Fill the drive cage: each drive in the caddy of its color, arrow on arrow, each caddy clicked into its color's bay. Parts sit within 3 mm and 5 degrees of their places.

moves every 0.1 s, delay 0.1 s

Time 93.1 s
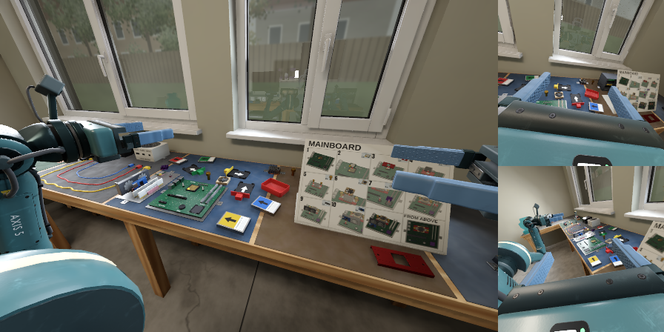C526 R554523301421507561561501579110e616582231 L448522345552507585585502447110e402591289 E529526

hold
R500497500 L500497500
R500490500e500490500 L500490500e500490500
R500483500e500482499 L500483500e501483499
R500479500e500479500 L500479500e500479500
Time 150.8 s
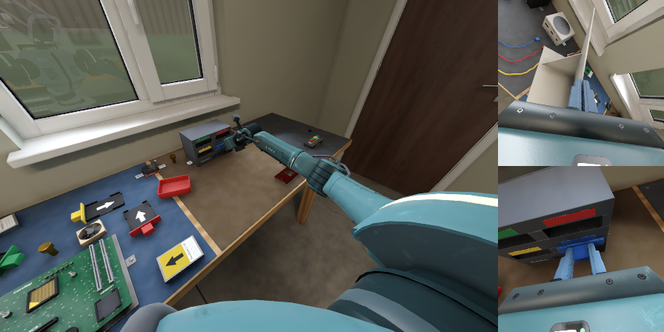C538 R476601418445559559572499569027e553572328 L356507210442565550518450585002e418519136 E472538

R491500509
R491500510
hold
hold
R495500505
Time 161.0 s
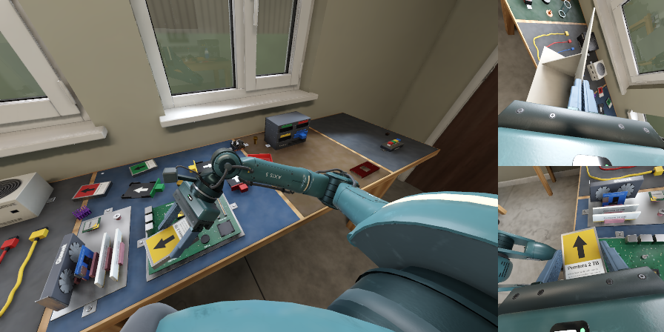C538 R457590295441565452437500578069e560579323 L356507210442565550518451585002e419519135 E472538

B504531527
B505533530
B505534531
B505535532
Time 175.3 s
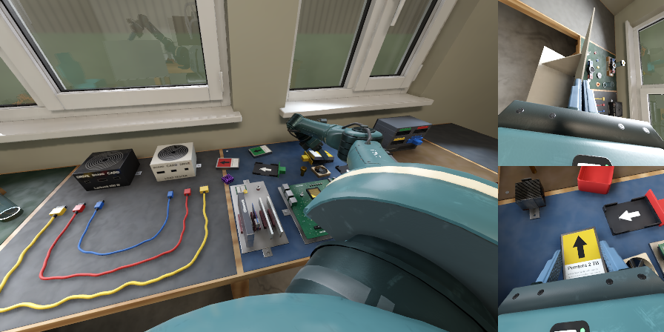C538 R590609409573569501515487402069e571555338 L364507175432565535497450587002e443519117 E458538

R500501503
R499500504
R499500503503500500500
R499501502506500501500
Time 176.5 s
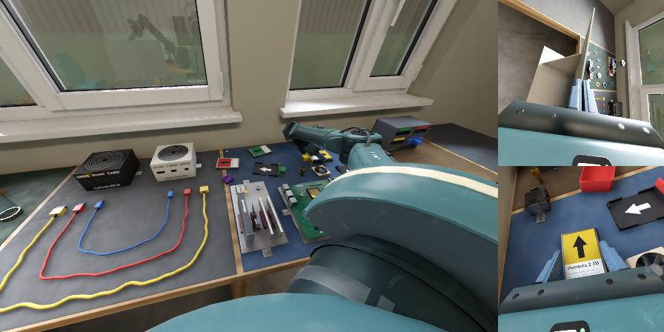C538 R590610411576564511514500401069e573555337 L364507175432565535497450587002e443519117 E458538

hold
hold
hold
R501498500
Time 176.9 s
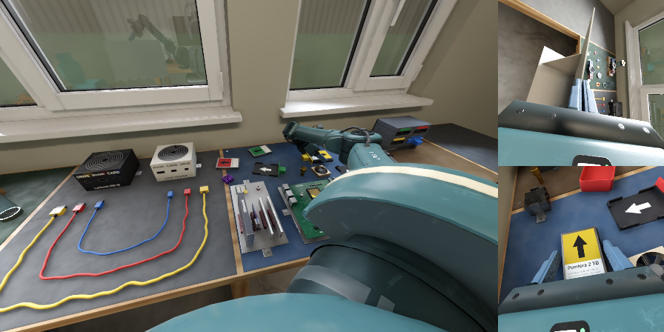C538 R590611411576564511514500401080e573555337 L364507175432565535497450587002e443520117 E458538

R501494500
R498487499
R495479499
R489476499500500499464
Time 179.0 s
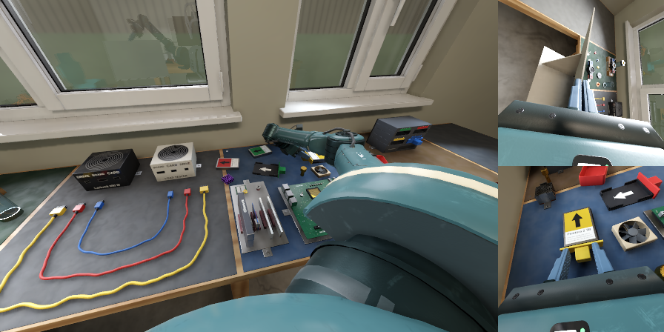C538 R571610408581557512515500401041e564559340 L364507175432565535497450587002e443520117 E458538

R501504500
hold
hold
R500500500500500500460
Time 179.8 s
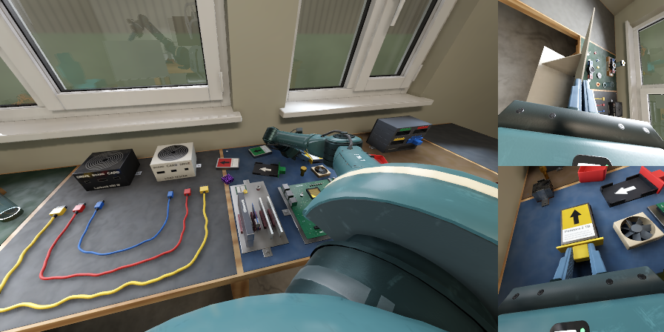C538 R572611408581557512515500401027e564559340 L364507175432565535497450587002e443519117 E458538

hold
R500497501
R500491501
R501481500500500500500
R501471499
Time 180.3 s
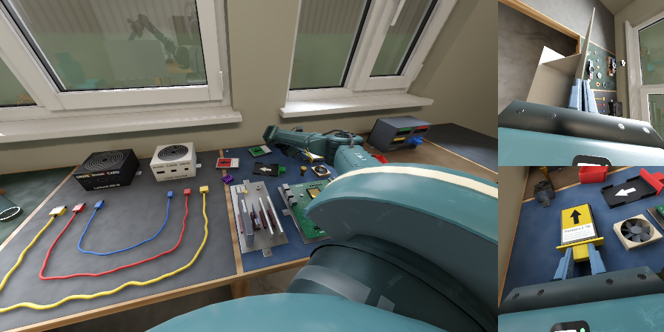C538 R572607408580558513515500401027e565557339 L364507175432565534497450587002e443519117 E458538

R500470499
R500477500
R500487501
R500494500
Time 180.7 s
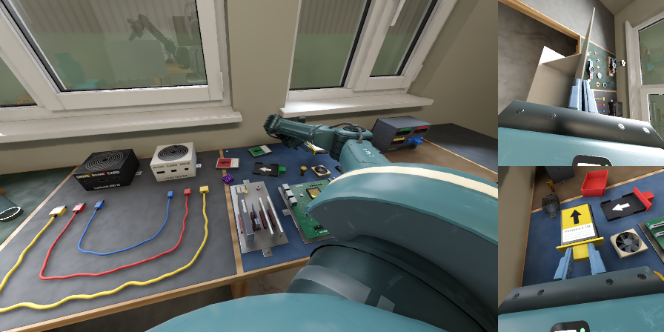C538 R572598408580558512515500401027e567554340 L364507175432565534497450587002e443519117 E458538

hold
hold
R501500500
B498498498
B493492492
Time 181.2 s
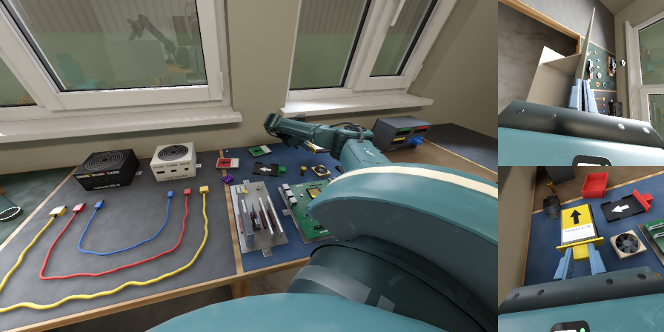C538 R572598408580558512515500401027e568554339 L364507175432565535497450587002e443519117 E458538

B486485483
B479477475
B474472470
B471470467
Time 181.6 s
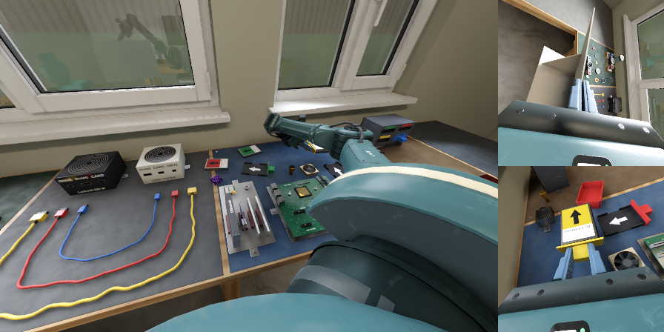C538 R572598408580558512515500401027e572554339 L364507175432565535497450587002e444519118 E458538

B472471467
B475474470
R499499500 B480479477
B486486484
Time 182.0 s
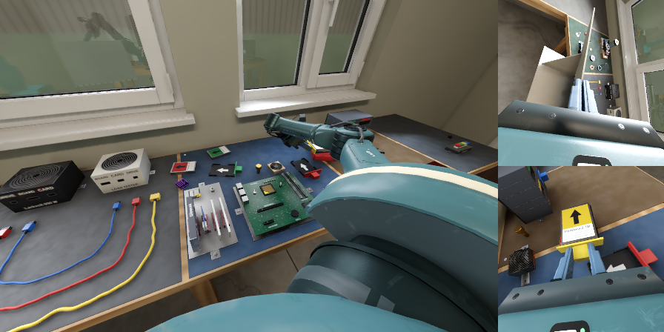C538 R572598408580558512515500401027e570554339 L364507175432565534497450587002e443519118 E458538

B494494492
B499496496
B499492493
B496484487
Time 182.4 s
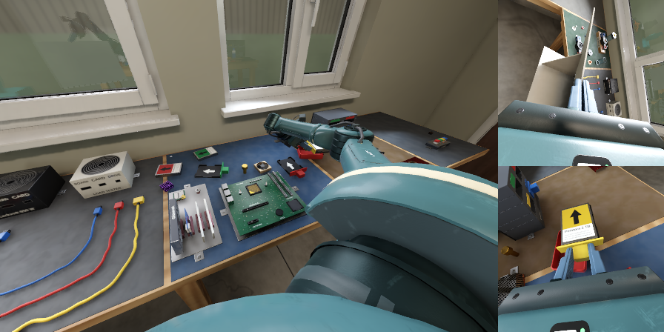C538 R572597408580558512515500401027e569554340 L364507175432565535497450587002e444520118 E458538

R503500500500500499500 B494477481
B493472476
R500500500 B492469473
B491468472
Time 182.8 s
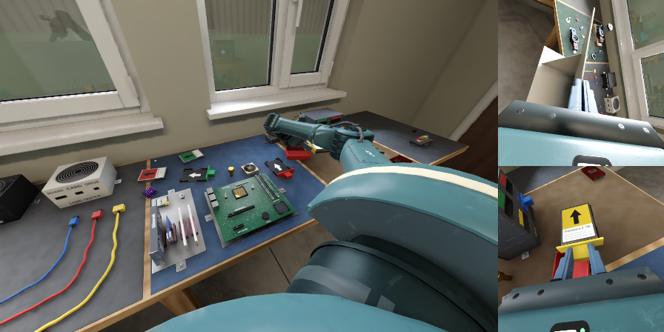C538 R572597408581558512515500401027e571554340 L364507175432565535497450587002e444519119 E458538

B491468473
B492471475
B494476479
B496483485
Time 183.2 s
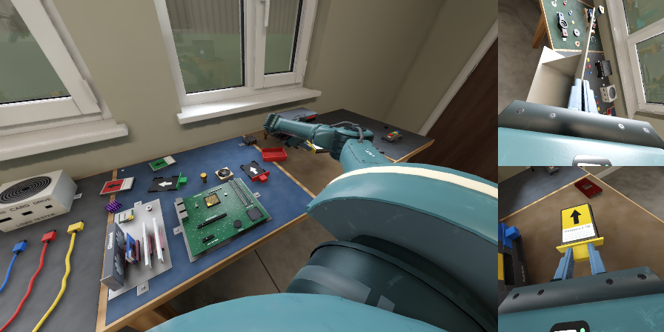C538 R572598408581558512515500401027e569554339 L364507175432565534497451587002e443519118 E458538

B497489491
B499495496
B501496496
B503490491
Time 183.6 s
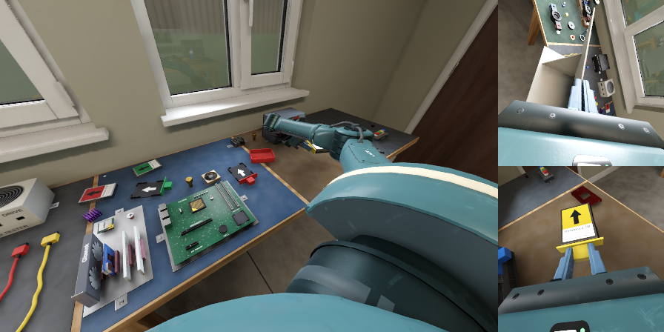C538 R572598408581558512515500401027e568554340 L364507175432565534497450587002e443519118 E458538

B505482485
B506475480
B507471477
B508468474
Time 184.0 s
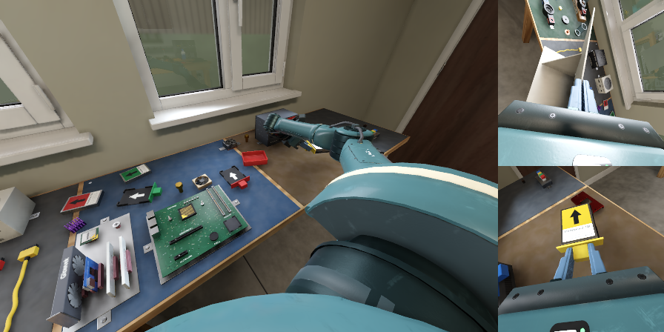C538 R572598408581558512515500401027e570554340 L364507175432565535497450587002e443519120 E458538

B508467474
B508468474
B507471476
B506476480
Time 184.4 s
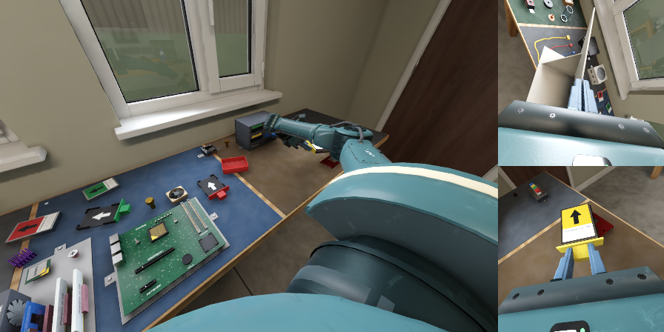C538 R572598408581558512515500401027e569554340 L364507175432565534497451587002e443519119 E458538

B505481485
B503488490
B501495495
hold
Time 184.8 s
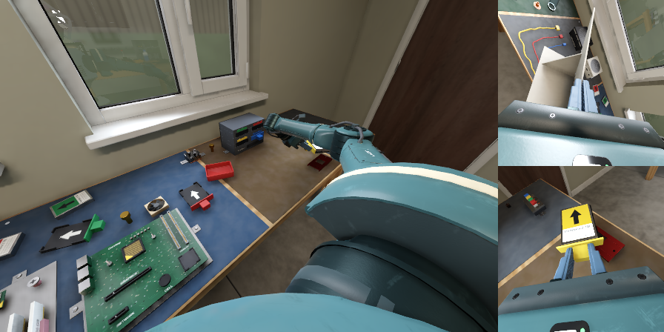C538 R572598408581558512515500401027e568554339 L364507175432565534497451587002e443519117 E458538

hold
hold
hold
hold
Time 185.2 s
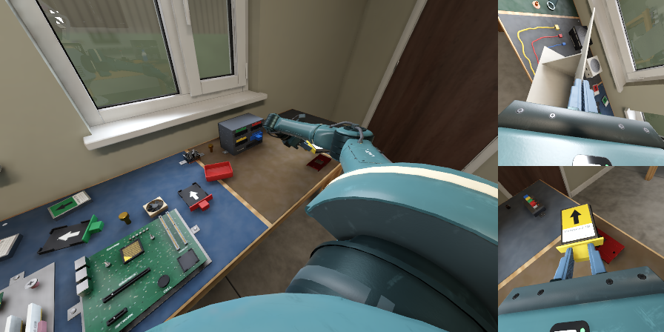C538 R572598408581558512515500401027e568554339 L364507175432565535497450587002e443519117 E458538

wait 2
Re500493501
Re499489502
Re499488502
R500499500e498489502
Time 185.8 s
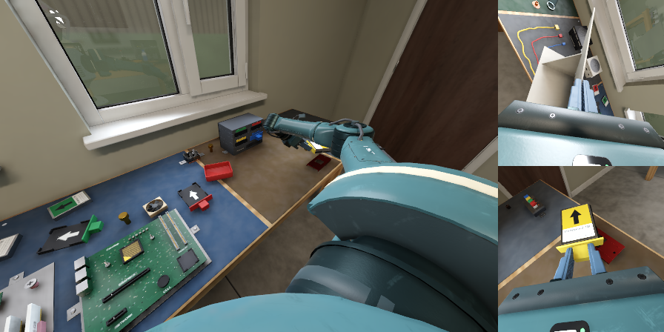C538 R572598408581558513515500401027e567550340 L364507175432565535497450587002e443520117 E458538

Re498490502
Re498489501
Re497490502
Re496488502
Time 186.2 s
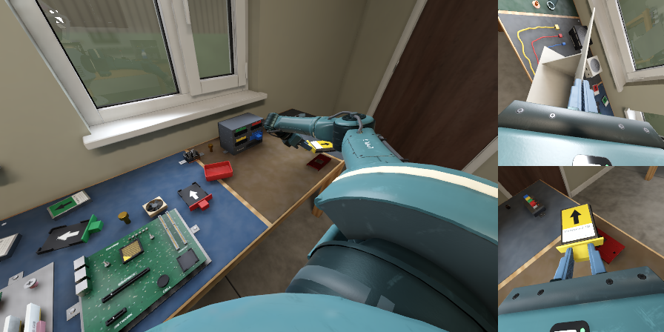C538 R572598408581558512515500401027e566545341 L364507175432565535497450587002e443519117 E458538

hold
hold
Re499497500
hold
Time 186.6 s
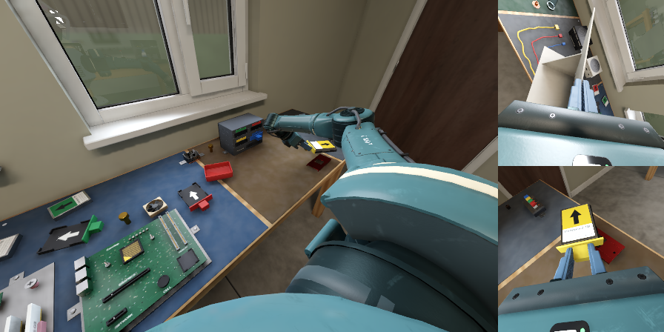C538 R572598408581558512515500401027e566543341 L364507175432565535497450587002e443519117 E458538

hold
hold
R499497500500497499500
R498494500500494498500
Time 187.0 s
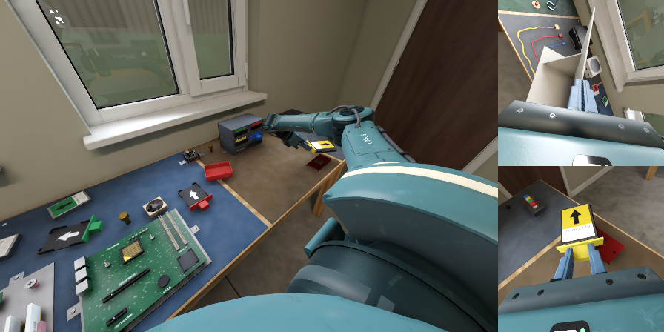C538 R572598408580558513516500401027e566542341 L364507175432565535497450587002e443519117 E458538

R497489501500489498500
R495487502500485499500
R494486503500483499500
R494487503501483498500
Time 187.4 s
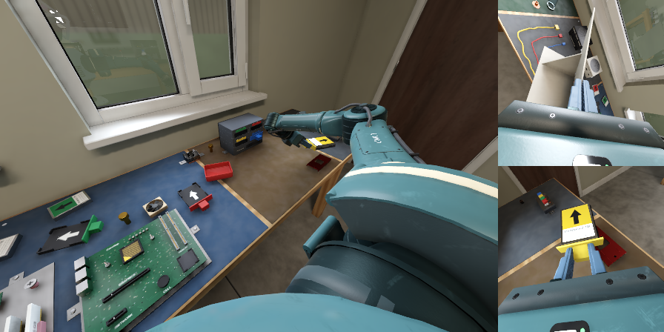C538 R570593409577557528534500406027e574540338 L364507175432565534497450587002e443519117 E458538

R493488502501483498500
R492489502500482499500
R491489502501482499500
R491491502501483499500
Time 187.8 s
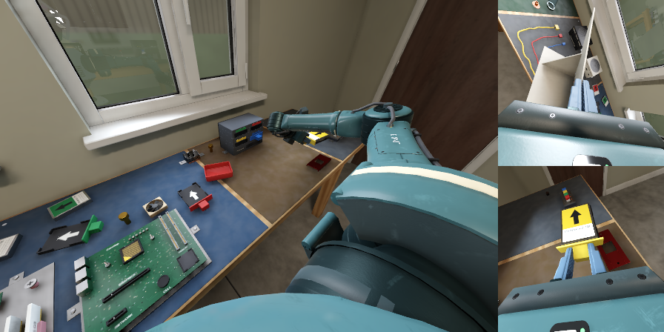C538 R566588410567556548559499419027e583539333 L364507175432565534497451587002e443519117 E458538

R491492502501483499500
R490492502501482499500
R490493502501482499500
R490494501501483499500
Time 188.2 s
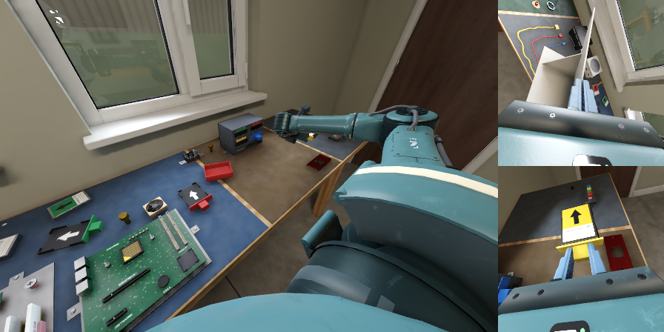C538 R562585411552555565578499438027e591540328 L364507175432565534497450587002e443519117 E458538

R490495501502483499500
R490496501502483499500
R490497500501483499500
R489497500501483499500
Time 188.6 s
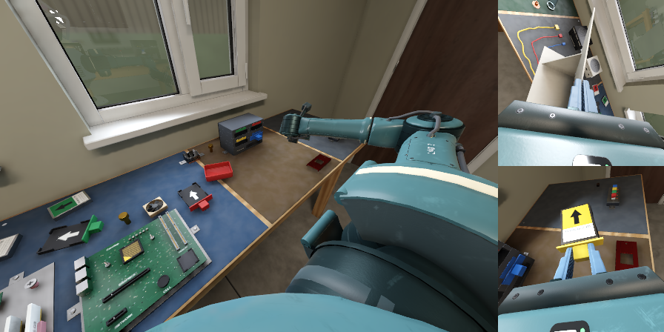C538 R557584412533553578592499461027e597541322 L364507175432565535497450587002e443519117 E458538

R489498500501483500500
R489498500501483500500
R489499499502482500500
R488500499502482500500
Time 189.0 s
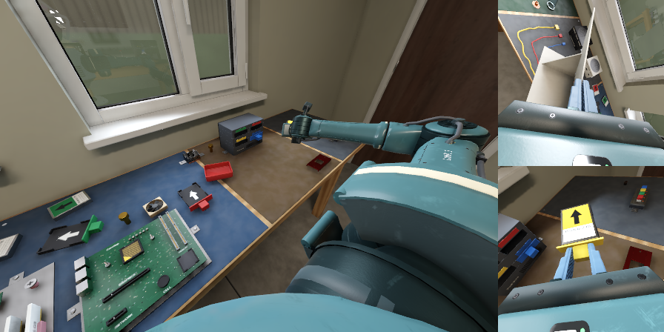C538 R552583412512553584599499487027e602542316 L364507175432565535497450587002e443519117 E458538

R489501499501483500500
R489501499501483500500e507504489
R489502499501483500500e507505490
R489502498501483500500
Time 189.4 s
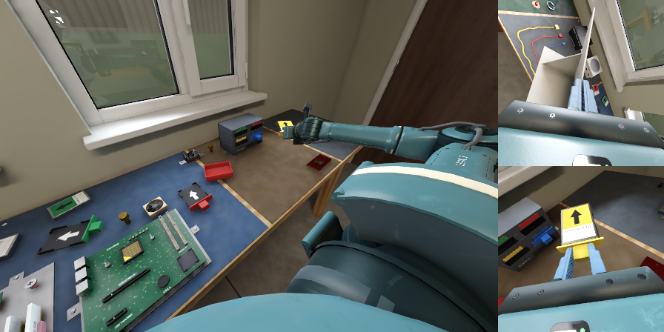C538 R547584411489552585599499514027e606543312 L364507175432565535497450587002e443519117 E458538

R489503498501483500500
R489504497501483501500
R489505497501482501500
R489505497501482501500
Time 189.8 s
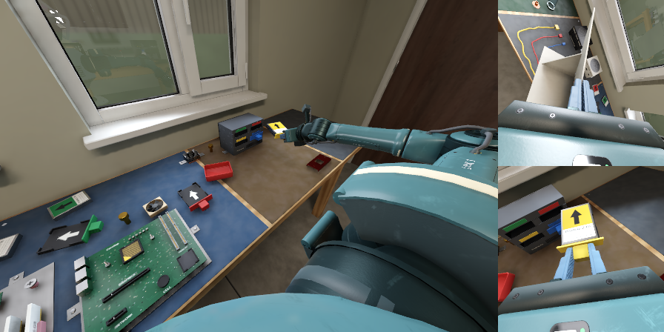C538 R542586410466551579592500540027e607542310 L364507175432565535497450587002e443519117 E458538

R491505497501485500500
R493503498502489500500
R494503498501490501500
R495504498501490501500
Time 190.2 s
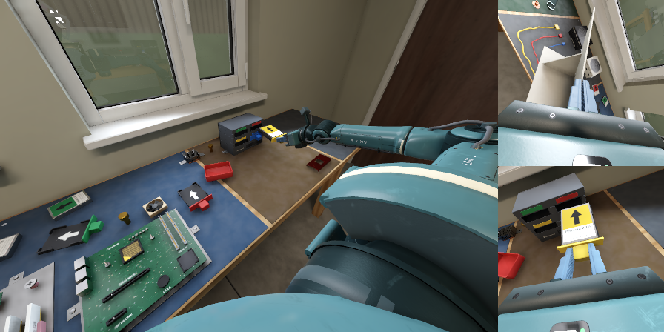C538 R538588410450550571581499558027e606539311 L364507175432565535497450587002e443519117 E458538

R495504499502490501500
R495504498502489501500
R494505497501488501500
R492507496501485501500
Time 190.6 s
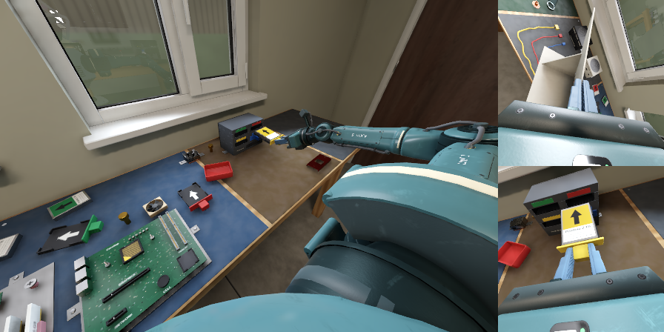C538 R536590409439549562571500570027e605542313 L364507175432565535497450587002e443519117 E458538

R490510496501483501500
R490511496501482502500
R492512495501482502500
R493513495501483501500
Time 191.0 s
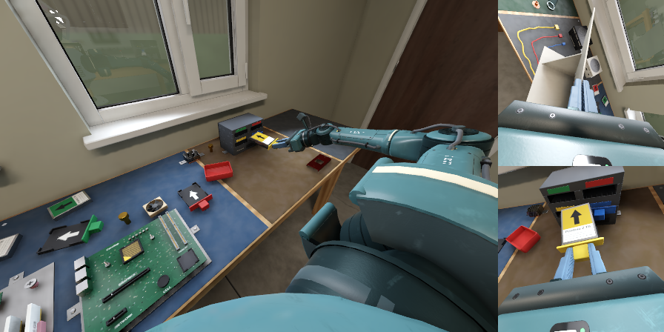C538 R532595407424547544551501586027e600543319 L364507175432565535497450587002e443519117 E458538

R494512496501485501500
R495509497501489501500
R497506498501493501500
hold
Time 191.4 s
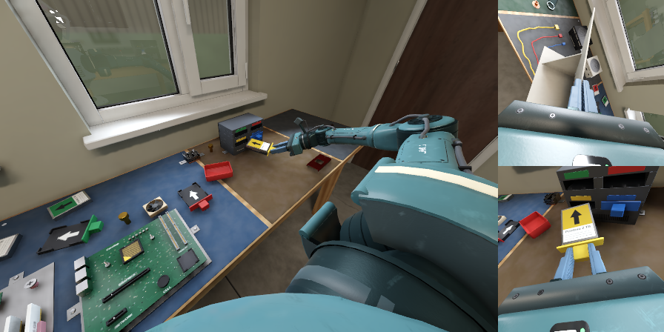C538 R530600406416547529532500595027e593541326 L364507175432565535497450587002e443519117 E458538

hold
R500499500500500501500
hold
R500499500
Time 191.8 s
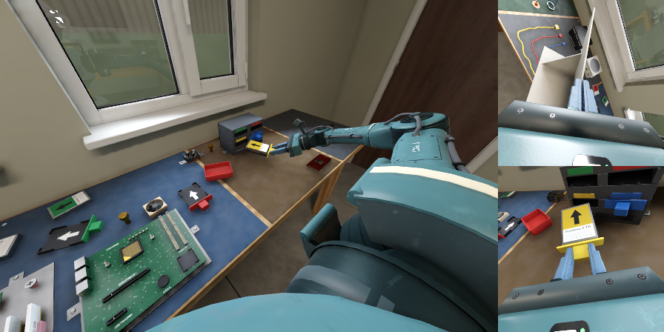C538 R530601406416546527530500595027e593541326 L364507175432565535497450587002e443519117 E458538

R500497499
R498493499500502500500
R496488498499505499500
R492483496498509498500
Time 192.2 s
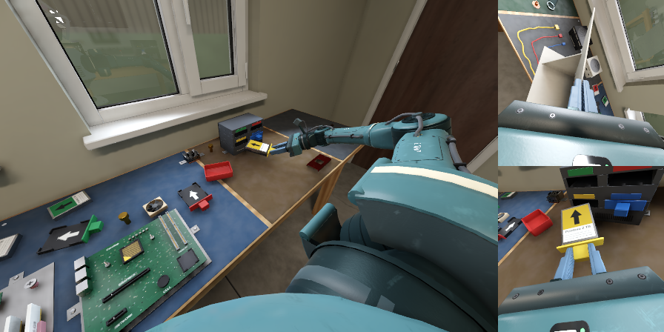C538 R529599405417547529533500594027e595541324 L364507175432565534497451587002e443519117 E458538

R489482495498513497500
R486487494498515497500
R485494493498515497500
R487504494498514497500
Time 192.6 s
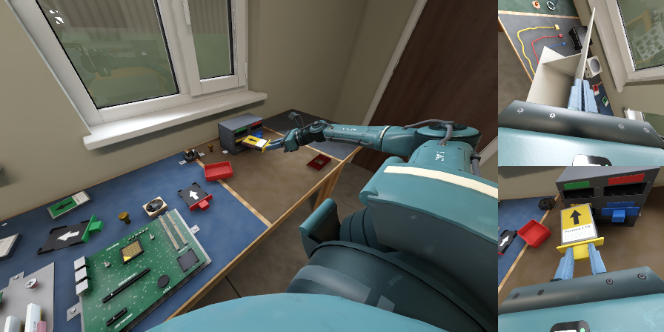C538 R524594403427553543551501586027e601543318 L364507175432565534497450587002e443519117 E458538

R489509494498512498500
R492510495498509499500
R495508497499506499500
hold
